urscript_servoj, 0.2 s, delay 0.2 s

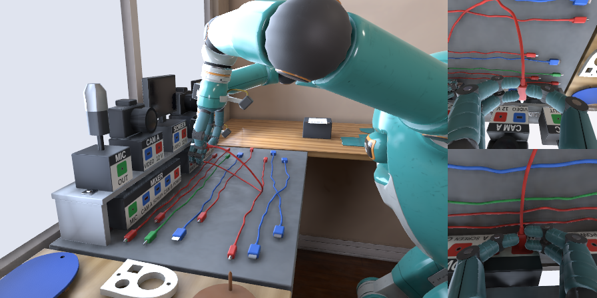R joints 122 45 -91 74 94 -73 -36, 648 -79 31, 20 2 -98, -3 100 2, 7, tips 0 -13 130, 12 11 131, -12 11 131. L joints 129 74 -81 107 100 -87 -29, 534 190 158, 20 0 -98, 1 100 0, 7, tips 0 13 129, 12 -12 130, -12 -11 130. Torso joints 359. Base. Camera 308 833 346, 26 -93 -27, -96 -27 -1
servoj([2.1330, 0.7822, -1.5824, 1.2887, 1.6342, -1.2691, -0.6248]) # right
rq_move(241) # right
set_thumb([0.000, -0.013, 0.130]) # right
set_index([0.012, 0.011, 0.131]) # right
set_middle([-0.012, 0.011, 0.131]) # right
servoj([2.2575, 1.2953, -1.4189, 1.8655, 1.7378, -1.5159, -0.5049]) # left
rq_move(240) # left
set_thumb([0.000, 0.013, 0.129]) # left
set_index([0.012, -0.012, 0.130]) # left
set_middle([-0.012, -0.011, 0.130]) # left
set_torso([0.359])
set_base([0.000, 0.000, 0.0000])

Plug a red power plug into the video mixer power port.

servoj([2.1329, 0.7834, -1.5811, 1.2905, 1.6342, -1.2702, -0.6250]) # right
rq_move(224) # right
set_thumb([0.000, -0.018, 0.130]) # right
set_index([0.012, 0.016, 0.131]) # right
set_middle([-0.012, 0.016, 0.131]) # right
rq_move(255) # left
set_thumb([0.000, -0.007, 0.114]) # left
set_index([0.012, 0.006, 0.118]) # left
set_middle([-0.012, 0.006, 0.120]) # left
set_base([0.000, 0.000, -0.0001])
